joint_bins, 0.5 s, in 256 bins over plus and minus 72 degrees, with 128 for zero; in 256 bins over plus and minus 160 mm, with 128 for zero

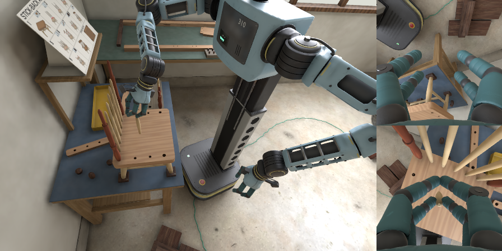R joints 79 23 -100 99 -131 72 -9, 514 -26 1007, 46 3 -89, 9 -100 1, 0, tips 19 -5 130, 19 8 131, -19 11 131, -19 -11 131. L joints 86 111 -146 124 -128 32 73, 198 381 864, 15 -15 -98, 71 71 0, 50, tips 19 33 131, 19 -33 131, -19 -33 131, -19 33 131. Torso joints 844. Base. Camera 580 531 1595, -33 -54 -77, -90 43 9

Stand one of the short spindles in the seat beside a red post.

123 96 130 81 135 115 106 0 128 128 128 128 128 128 128 128 128 128 128 128 128 128 128 128 127 128 128 113 128 128 128 128 128 128 128 128 128 128 128 128 128 128 128 128
